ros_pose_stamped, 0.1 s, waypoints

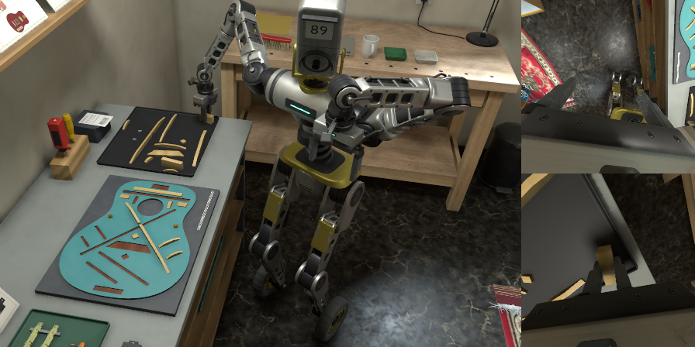R -22 -563 32, 0 0 -100, -98 -19 0, 21. L 341 265 425, 0 0 -100, 0 -100 0, 110. Base. Camera 1200 729 1181, -60 -48 -64, -65 76 3
right_pose: {position: {x: -0.0218, y: -0.5629, z: 0.0323}, orientation: {x: 0.771, y: -0.637, z: 0.002, w: 0.000}}
right_gripper: {position: 0.0210}
left_pose: {position: {x: 0.3415, y: 0.2651, z: 0.4249}, orientation: {x: -1.000, y: -0.001, z: 0.000, w: 0.000}}
left_gripper: {position: 0.1100}
base: {forward: 0.0000, left: 0.0000, turn_left: 0.000}

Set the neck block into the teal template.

right_pose: {position: {x: 0.0041, y: -0.5513, z: 0.0692}, orientation: {x: 0.774, y: -0.634, z: 0.002, w: 0.000}}
right_gripper: {position: 0.0000}
left_pose: {position: {x: 0.3415, y: 0.2657, z: 0.4250}, orientation: {x: -1.000, y: -0.001, z: 0.000, w: 0.000}}
base: {forward: -0.0005, left: -0.0001, turn_left: 0.001}
